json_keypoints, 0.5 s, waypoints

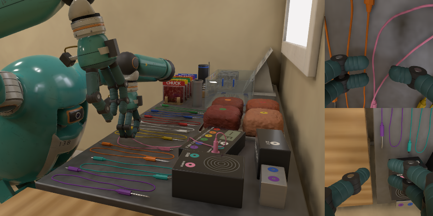R 527 -332 205, 20 7 -98, -5 100 6, 22, tips 0 -20 146, 12 19 147, -12 19 147. L 422 -54 34, 8 -9 -99, -9 99 -9, 22, tips 0 20 130, 12 -19 130, -12 -19 131. Base. Camera 803 -780 346, -34 90 -26, 94 35 -1
{"right": {"points": [502.3, -340.1, 321.9, 527.9, -352.8, 203.5, 526.0, -310.7, 206.1], "thumb": [0.0, -20.5, 145.7], "index": [11.5, 19.0, 146.5], "middle": [-11.5, 19.0, 146.5]}, "left": {"points": [412.3, -43.7, 153.1, 419.7, -33.2, 31.9, 423.3, -74.9, 35.8], "thumb": [0.0, 20.1, 129.5], "index": [11.5, -19.2, 130.4], "middle": [-11.5, -18.9, 130.6]}, "base": [0.0, 0.0, 0.000]}

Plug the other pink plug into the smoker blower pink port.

{"right": {"points": [502.4, -340.2, 321.8, 528.0, -353.3, 203.3, 526.0, -310.5, 206.0], "thumb": [0.0, -20.4, 145.7], "index": [11.5, 18.6, 146.9], "middle": [-11.5, 18.6, 146.9]}, "left": {"points": [405.7, -42.1, 149.6, 413.0, -31.6, 28.4, 416.6, -74.1, 32.5], "thumb": [0.0, 20.0, 129.6], "index": [11.5, -19.6, 130.3], "middle": [-11.5, -18.7, 130.6]}, "base": [0.3, -0.2, 0.000]}
